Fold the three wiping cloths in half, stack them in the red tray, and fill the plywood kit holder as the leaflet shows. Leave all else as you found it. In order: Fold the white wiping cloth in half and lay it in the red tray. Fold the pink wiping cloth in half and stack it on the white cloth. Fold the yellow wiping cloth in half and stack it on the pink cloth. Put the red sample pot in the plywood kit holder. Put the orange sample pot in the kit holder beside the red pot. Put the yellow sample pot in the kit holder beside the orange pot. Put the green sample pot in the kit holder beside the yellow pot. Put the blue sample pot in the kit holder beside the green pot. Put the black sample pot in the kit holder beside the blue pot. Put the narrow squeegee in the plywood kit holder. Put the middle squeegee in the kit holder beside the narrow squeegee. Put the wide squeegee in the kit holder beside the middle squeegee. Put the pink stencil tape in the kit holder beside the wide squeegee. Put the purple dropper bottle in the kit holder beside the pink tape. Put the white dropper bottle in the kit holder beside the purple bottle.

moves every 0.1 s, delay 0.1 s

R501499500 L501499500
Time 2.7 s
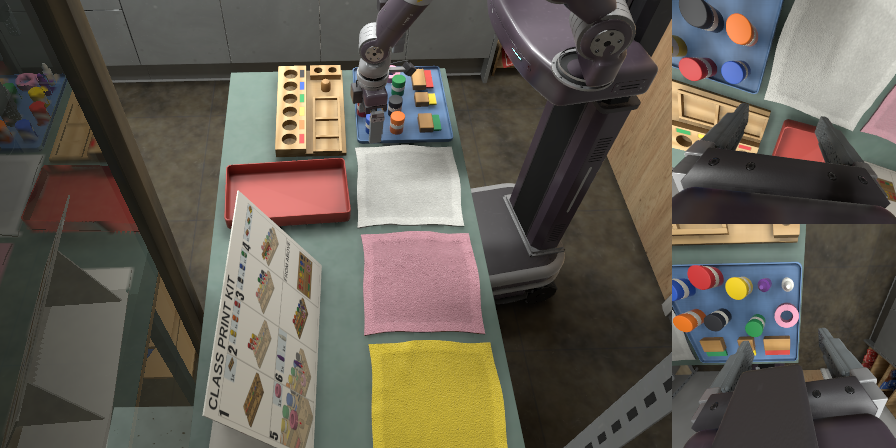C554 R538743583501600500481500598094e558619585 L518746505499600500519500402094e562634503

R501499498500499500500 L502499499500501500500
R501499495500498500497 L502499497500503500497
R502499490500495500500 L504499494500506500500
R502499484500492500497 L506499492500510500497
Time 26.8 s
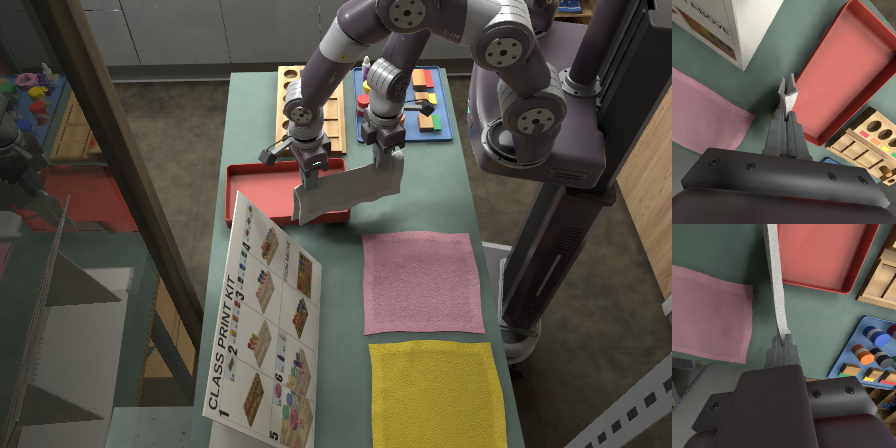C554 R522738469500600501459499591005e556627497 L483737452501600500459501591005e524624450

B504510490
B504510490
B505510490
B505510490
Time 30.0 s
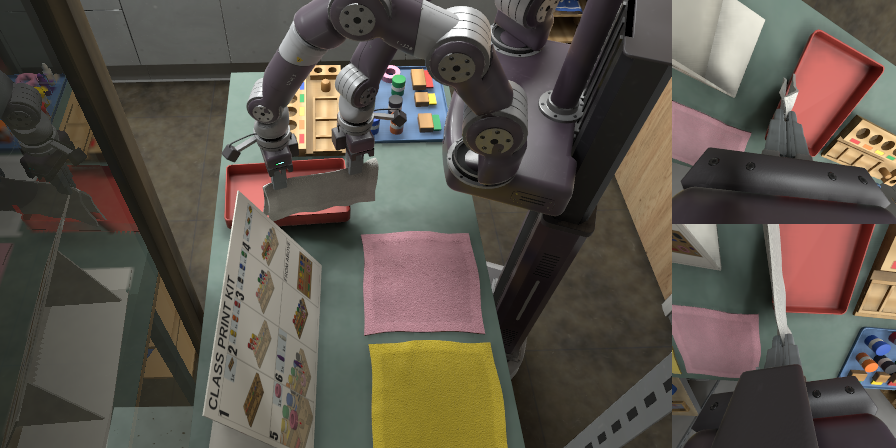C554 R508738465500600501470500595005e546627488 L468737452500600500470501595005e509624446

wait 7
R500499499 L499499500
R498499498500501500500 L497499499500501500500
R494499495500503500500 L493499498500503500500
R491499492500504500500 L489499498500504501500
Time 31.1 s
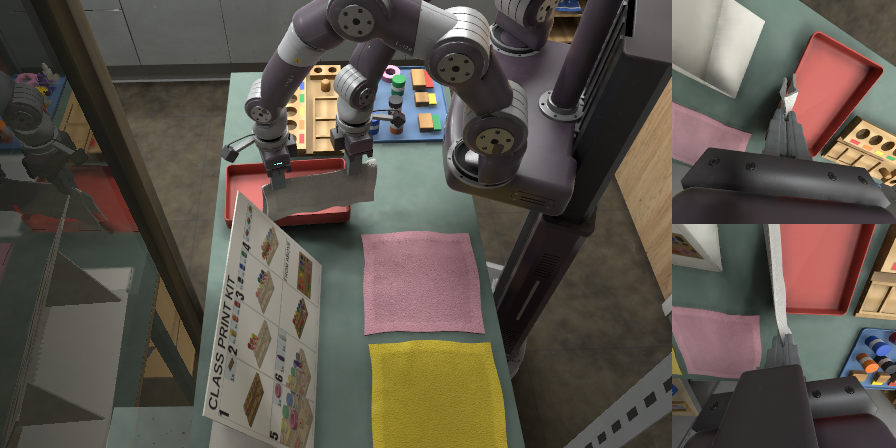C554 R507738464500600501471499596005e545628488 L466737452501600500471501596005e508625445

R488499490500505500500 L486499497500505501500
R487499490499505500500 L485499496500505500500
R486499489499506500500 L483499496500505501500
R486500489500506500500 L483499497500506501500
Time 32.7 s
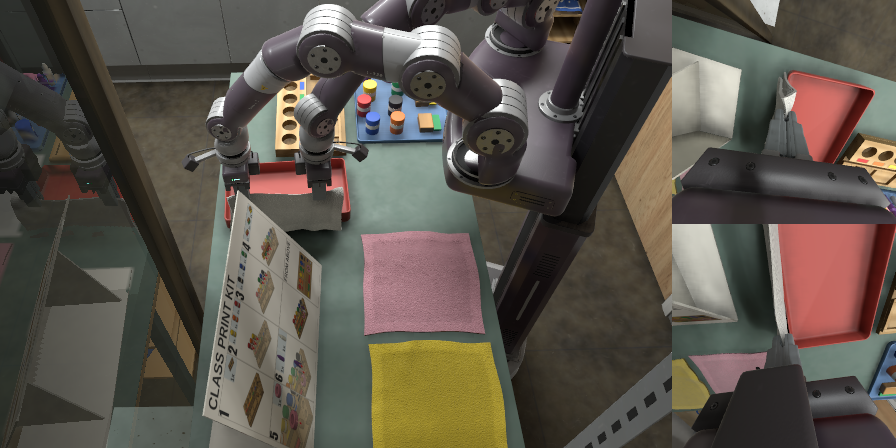C554 R489750457500600500491500600005e535648484 L447749453500600500491500600005e496642447

R500510517499500501500 L499510516499500501500
R500510518 L499509517
R500509518499500500500 L500508518499501501500
R500509518 L500508517499501500500
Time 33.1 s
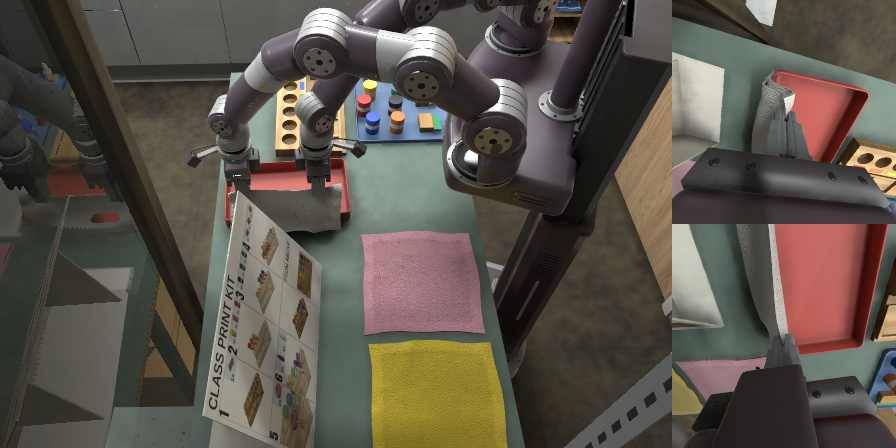C554 R488755464500600498490502600005e533648488 L447753460499600498491502600005e495647451

R499508517499501500500 L499509517499500500500
R499508517499501500500 L499509517499500500500
R499510517498500500500 L500509517499500501500
R500511516 L500510516499500501500
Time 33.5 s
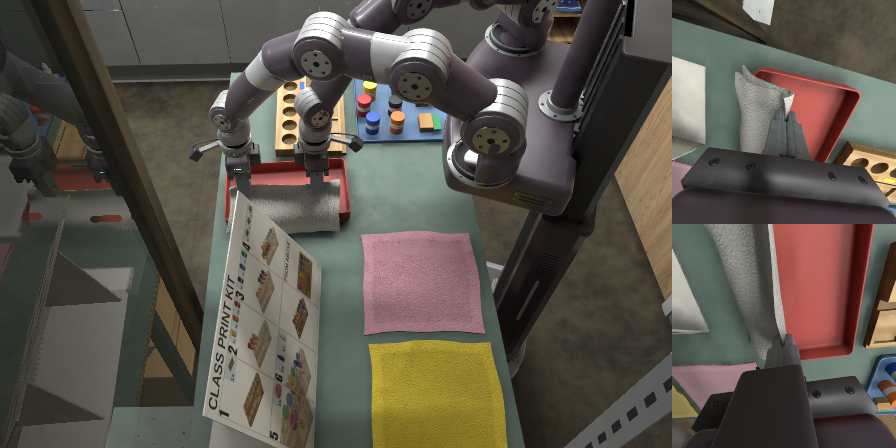C554 R487759471500600496490504599005e531650492 L446758467500600497490503599005e495652456

R500510516498500500500 L500510516498500500500
R499510516 L500510516498501500500
R499511516498501500500 L500511515498501500500
R499511516497501500500 L500511515498500500500
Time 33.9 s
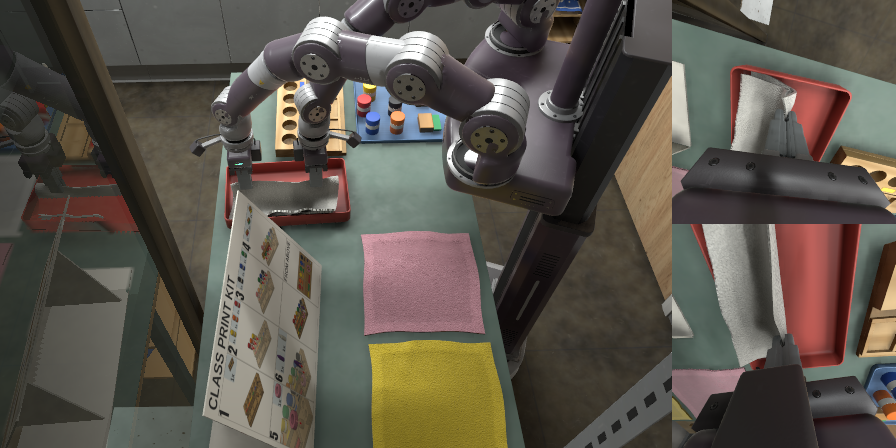C554 R487764477501600494491506599005e528652496 L445763473500600494491506599004e494658461

R499510516497500500500 L499510516497500501500
R499510516497500501500 L500510515497500501500
R500511516 L500511515497500500500
R500511515497500500500 L500510515498500500500
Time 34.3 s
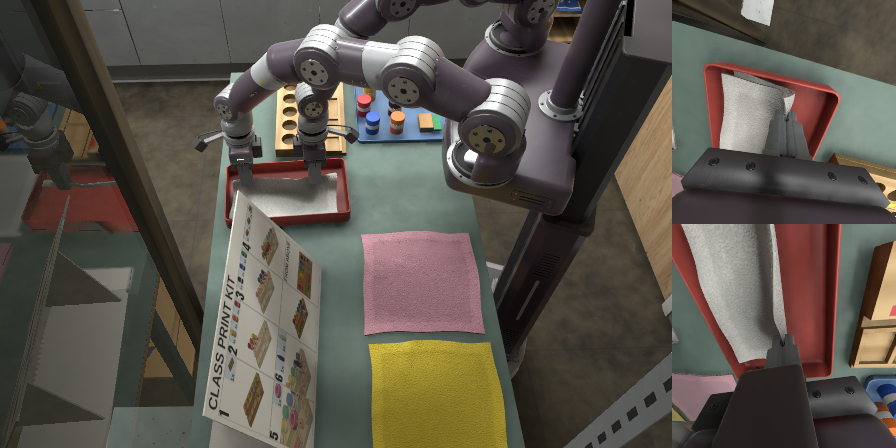C554 R486769484500600490491510599005e526655501 L445767480500599490490510599004e494666466

R500509513497500500500 L500510514498501500500
R499507512497500500500 L500508511498501501500
R500505509 L501506508498500501500
R500503505 L500502505
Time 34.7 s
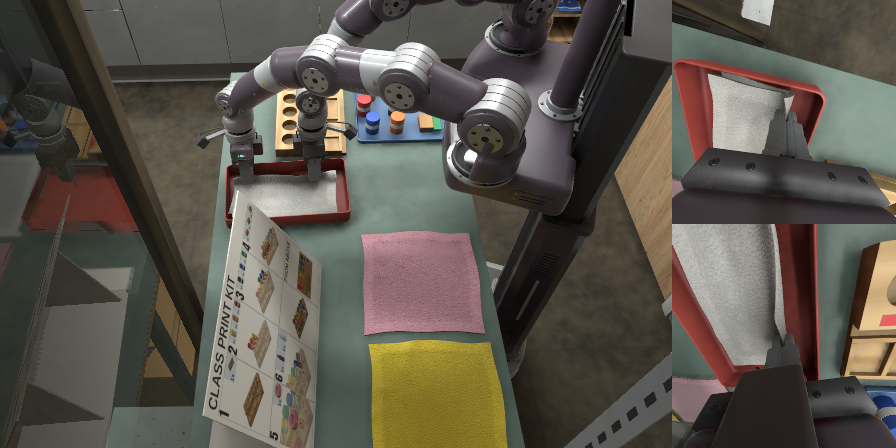C554 R486772489501599486490514599005e524658505 L444771485500599487491513599005e495673469

R501501502 L501500502499500500500
hold
hold
hold
R501500500499500500510 L501500501500500499510
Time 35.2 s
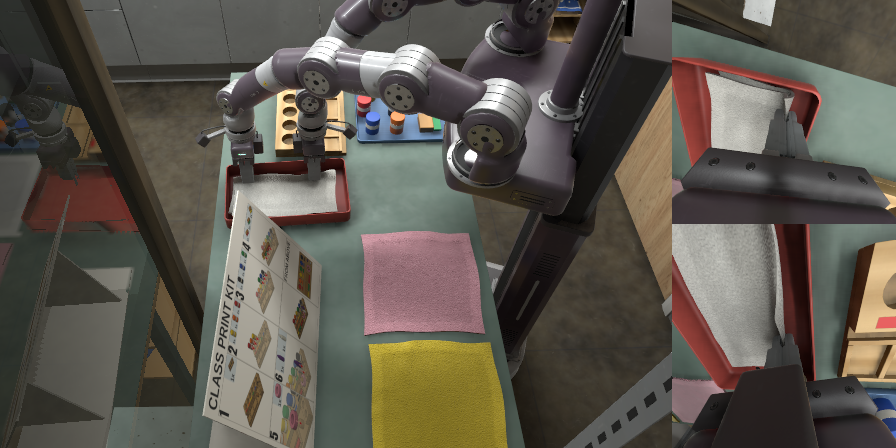C554 R486773489501599487490513599005e524658505 L444772485500599486491514599005e495674470

R501500500499500500514 L501500501500500499514
R501499501 L501499502
R500497502500501500506 L501497502501500500506
R501490504501501501500 L501490503502500500500
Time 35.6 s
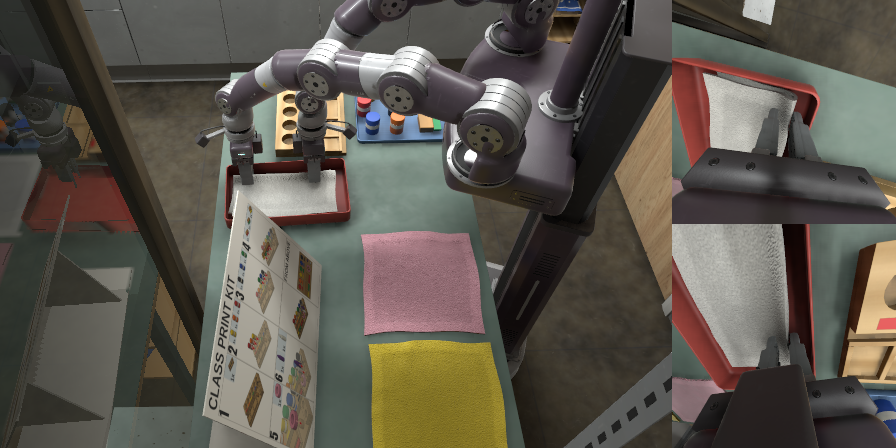C554 R486773489501599486491514599025e524658506 L444772486501599486491514599025e495675470

R501482505502500501503 L501482504503500500503
R501476504504500500500 L501475504504500500500
R502473503505499500507 L502472502504499500507
R505472501505497500500 L504472497505497500500
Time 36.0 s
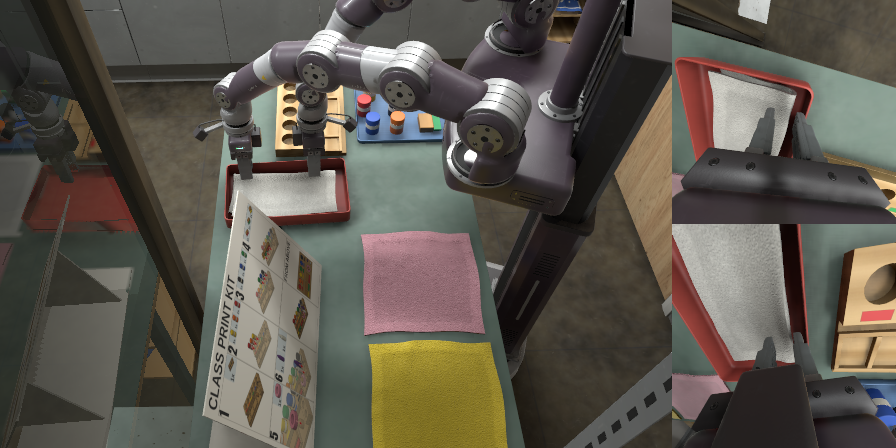C554 R486765491500599490491510599035e526650506 L444764487501600491490509599034e495666469

R508474500505495500507 L508474491505495500507
R510477499505492501500 L511476486504492501500
R512480498505490501504 L513479484504490501504
R513484497504489500500 L515483482503489500500
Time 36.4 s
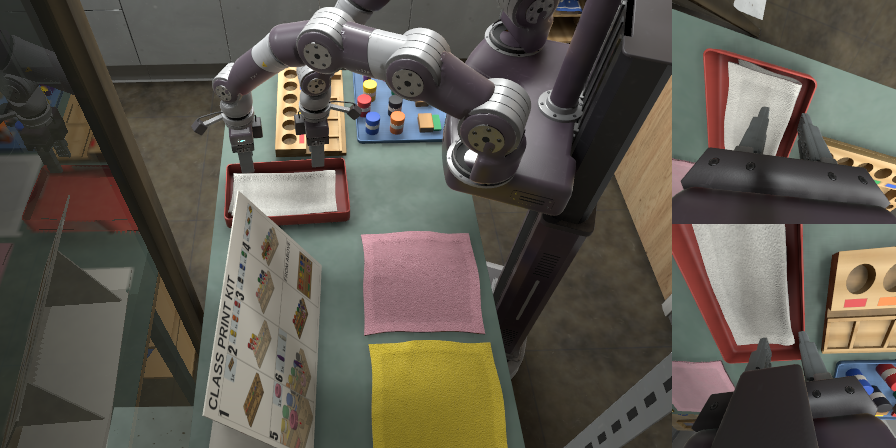C554 R489755491499600497482503598046e530641503 L447754483500600498482502598046e497651464

R513488498502489500500 L517487481502489499500
R513490498501488500500 L518490479500487499500
R512492498500487500500 L519492479500486500500
R512494498500486500500 L519493479499486500500
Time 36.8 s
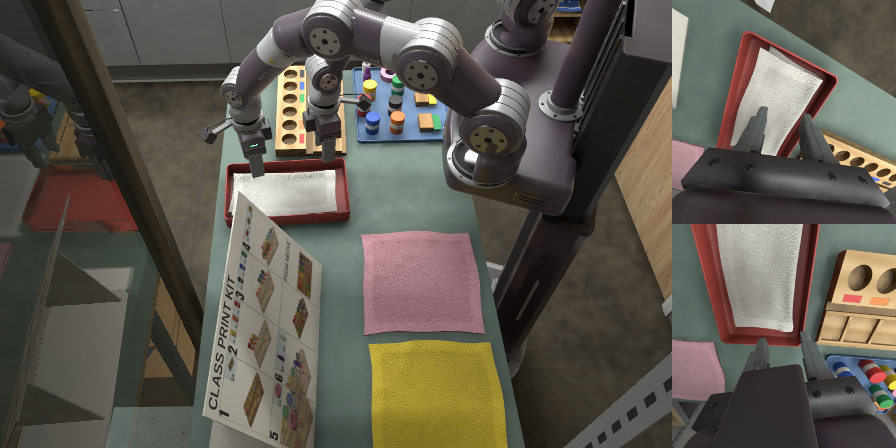C554 R494750490500600500465500594046e534636502 L454749475500600500465500594045e500641458

R511494498500486500503 L520494479499487499503
R511495498500486500500 L520494480499486499500
R509495498500485500500 L521494480500485500500
R509496498500486500500 L521495481500486500500
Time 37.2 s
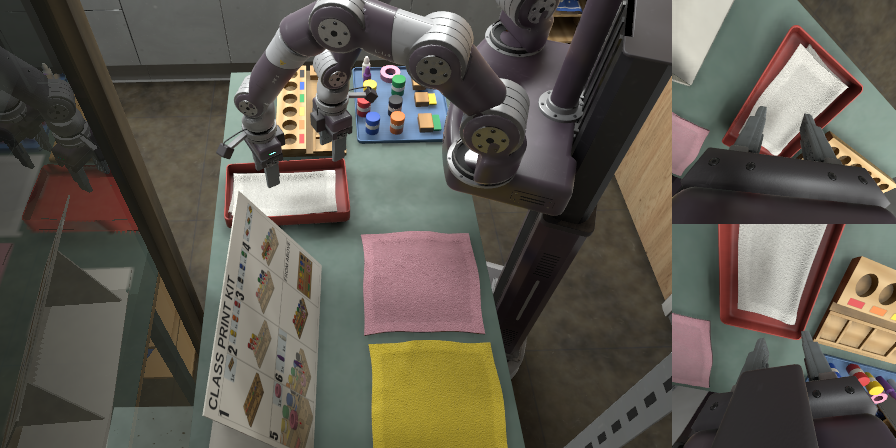C554 R498748488500600499446500584049e536633501 L462747466500600500446500584048e503634453

R508496498500486500500 L521496481499486500500
R508497498500486500500 L522496482499486499500
R507497498500486500500 L522497483499486499500
R506497498500486500500 L521497483500486500500
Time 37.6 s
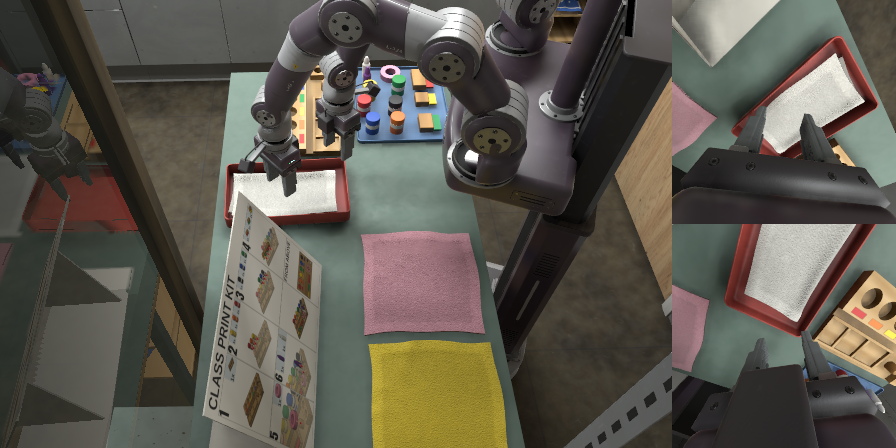C554 R501747487500600499430500571049e538631500 L470746458500600500430500571048e507629449

R506498498500485500500 L522497484500486500500
R506498497500485500500 L523497484499486500500
R505498497500486500500 L523498485499486499500
R504498498500487500500 L521498487500486499500
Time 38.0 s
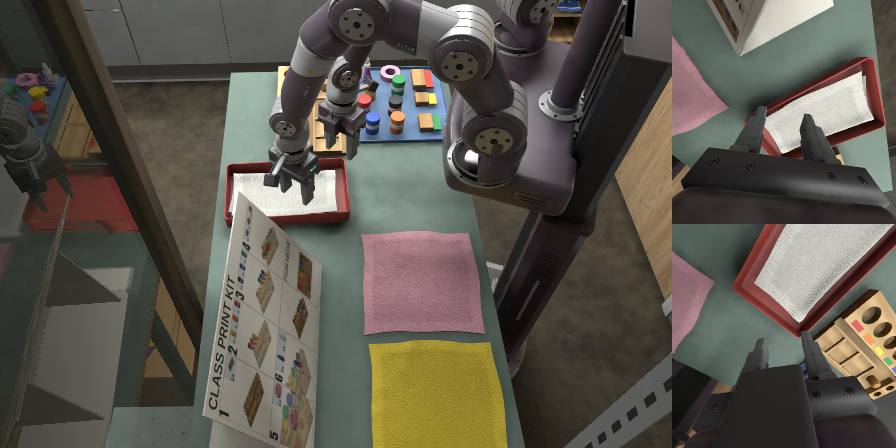C554 R503746486500600499416500555049e539630500 L479745450500600500417500555048e510625445

R504499498500488500500 L519499489500488500500
R503499498500490501500 L516499491499490500500
R503499498500492501500 L514499493499492500500
R502499499500495500500 L509498496500495500500
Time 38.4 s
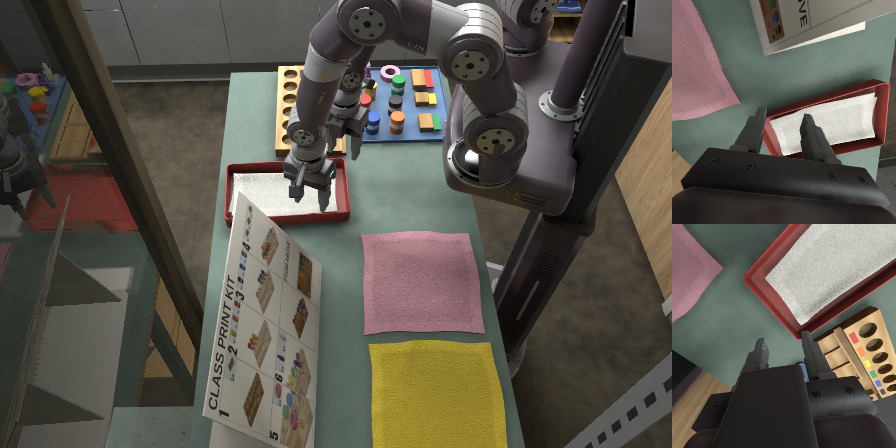C554 R504746485500600499408500540049e539630499 L486745446500600500408500540048e513623443

R501499499500497500500 L506499498500497500500
L503499499
hold
hold
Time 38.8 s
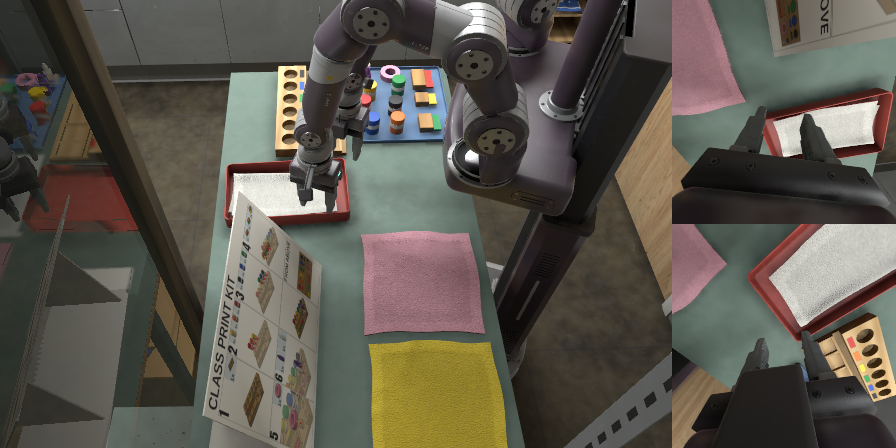C554 R504746484500600500407500536049e539630499 L488745445500600500407500536048e513623442

hold
B497501504
B488502516
B475505533
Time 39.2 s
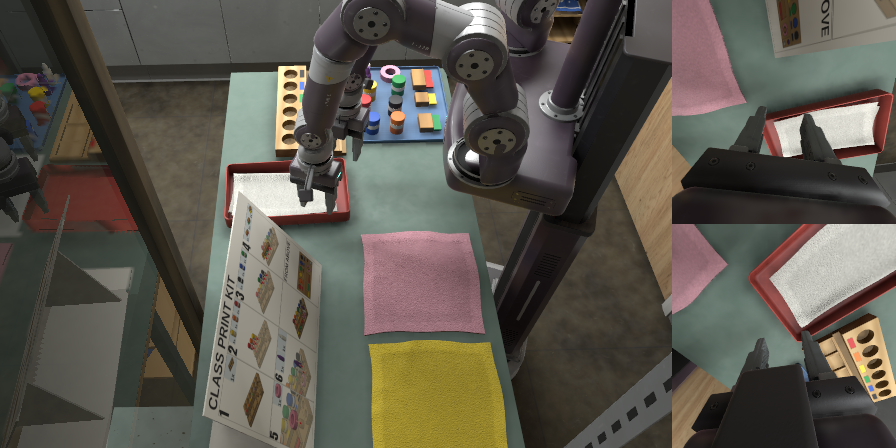C554 R504746482500600499406501535049e541630497 L489745442501600500406501535048e515623440

B463507549
B454508560
B449508567
B448508569
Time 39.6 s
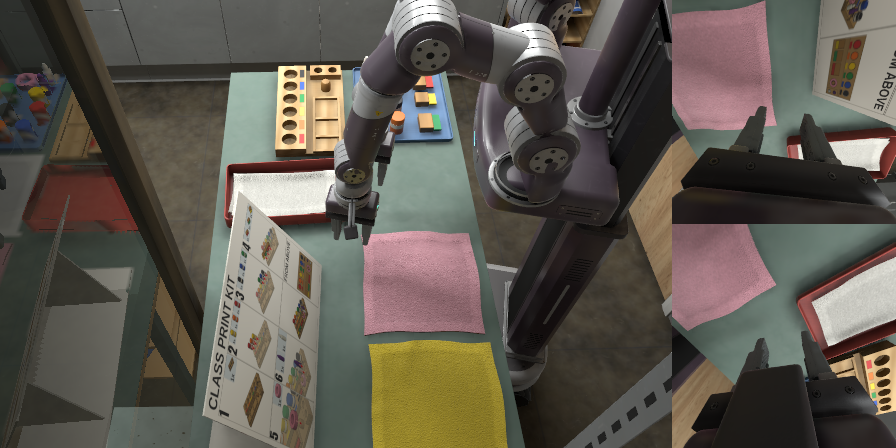C554 R522746457500600500402500519049e554630479 L514745416500600501402500519048e539622418

B452508564
B459507555
R499500502 B469505542
B481503526
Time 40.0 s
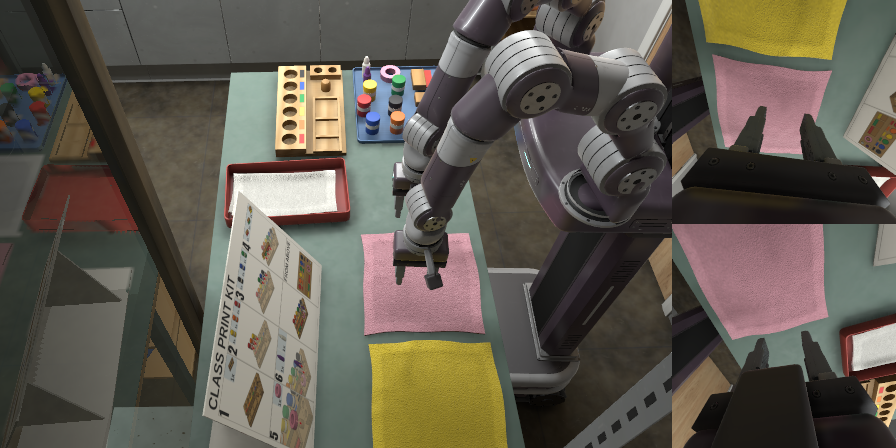C554 R542746438500600500400500503049e570630464 L541745395500600501400500503048e564623401

hold
hold
hold
hold
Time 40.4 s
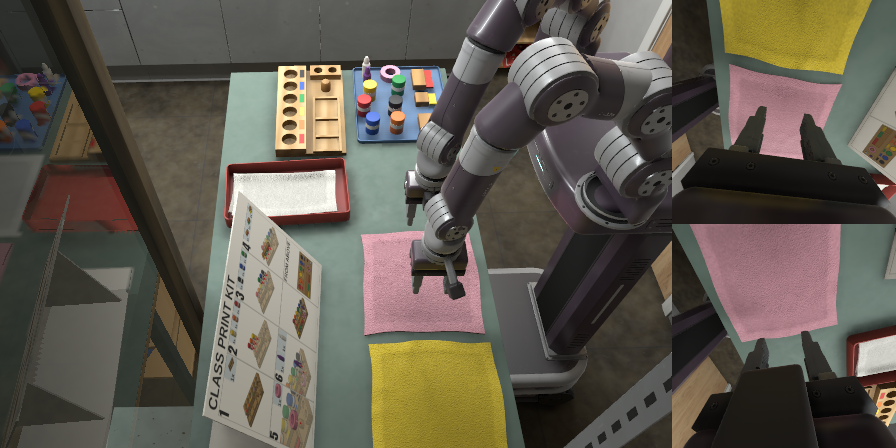C554 R543746436500600499400500501049e571630462 L542745394500600500400500501048e567623400

hold
L504498500500500500500
hold
hold
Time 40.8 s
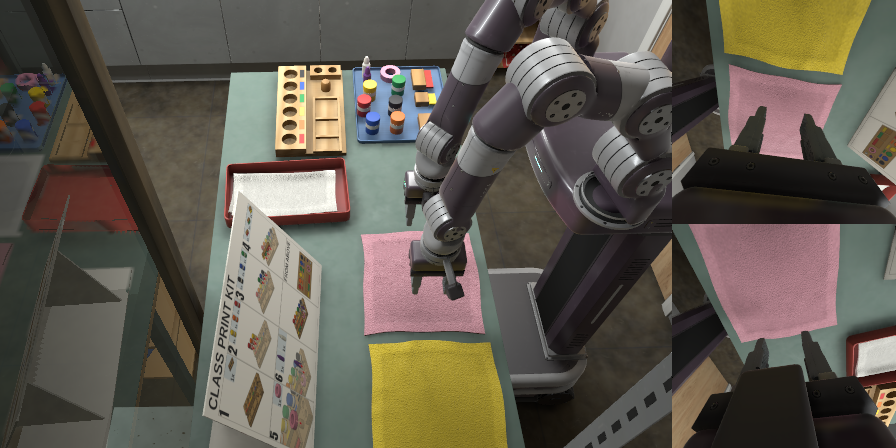C554 R544746436500600500400500501049e571630462 L543745393500600500400500501048e567623400

hold
hold
R502502502 L502502502
R502505503 L502505503
